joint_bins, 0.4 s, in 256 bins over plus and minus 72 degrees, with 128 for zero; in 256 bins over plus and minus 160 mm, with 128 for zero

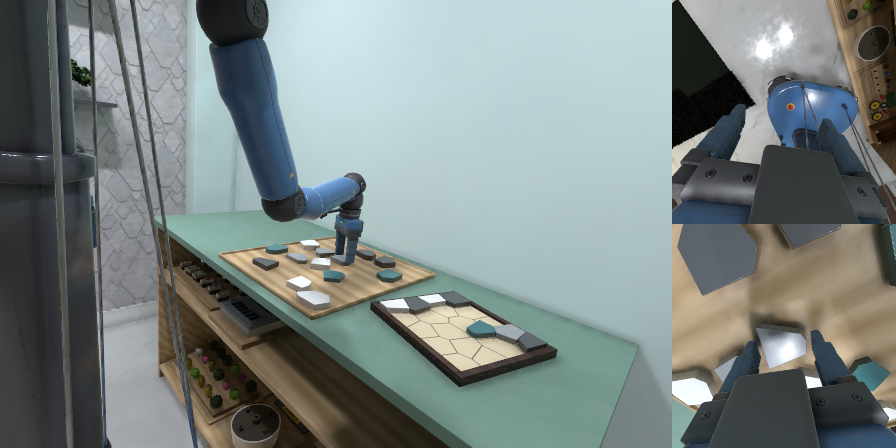R joints 35 21 80 0 -100 34, 474 -494 793, 0 0 -100, -94 -35 0, 67. L joints 2 -17 127 0 -111 -2, 321 225 817, 0 0 -100, 0 -100 0, 94. Torso joints 657. Base. Camera -563 -367 1133, 97 -8 -23, -6 -99 11

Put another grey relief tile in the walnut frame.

128 128 128 128 128 128 130 128 128 128 128 128 128 255 128 128 128 128
